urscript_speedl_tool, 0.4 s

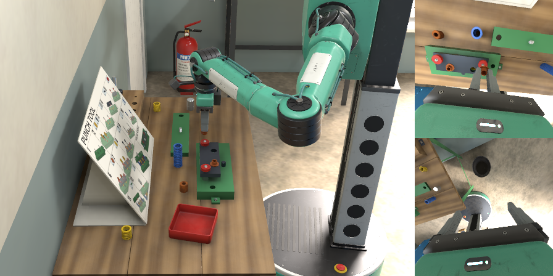R 36 626 2007, 0 100 0, 14 0 99, 110. L 8 835 1395, 0 100 0, 3 0 100, 15. Base. Camera 962, 1 53 85, 100 -2 0

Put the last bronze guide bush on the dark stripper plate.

speedl(in_tool([0.000, 0.000, 0.000, 0.00, 0.00, 0.00]), a=5) # right
rq_move(0) # right
speedl(in_tool([-0.061, -0.066, 0.073, 0.00, 0.01, -0.12]), a=5) # left
rq_move(255) # left
set_base([0.000, 0.000, 0.000])
